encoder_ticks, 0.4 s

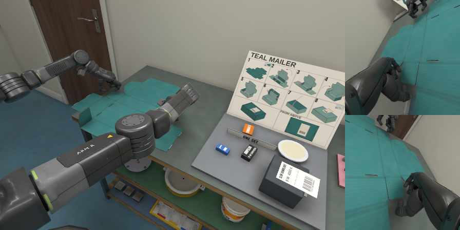R joints 93 15 -103 19 138 -58 -63, 730 -187 816, 4 6 -100, 60 80 7, 25, tips 16 19 106, 16 75 108, 6 44 74, -10 41 66, -21 39 59. L joints 79 19 -48 37 79 -65 -47, 718 184 817, 4 -5 -100, -63 77 -7, 25, tips 17 -19 106, 16 -74 107, 6 -44 74, -10 -40 66, -21 -39 60. Torso joints 205. Base. Camera 90 -559 1441, 66 38 -65, 52 -86 3
3105,2218,881,2262,3619,1390,1328,25,16,19,106,16,75,108,6,44,74,-10,41,66,-21,39,59,2948,2264,1505,2464,2949,1305,1516,25,17,-19,106,16,-74,107,6,-44,74,-10,-40,66,-21,-39,60,205,0,0,2048

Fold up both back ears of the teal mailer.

3090,2203,891,2231,3620,1386,1311,25,16,19,107,16,75,108,6,44,74,-10,40,66,-21,39,59,2943,2258,1508,2449,2949,1313,1502,25,17,-19,106,16,-74,107,6,-44,74,-10,-40,66,-22,-39,60,205,0,0,2048
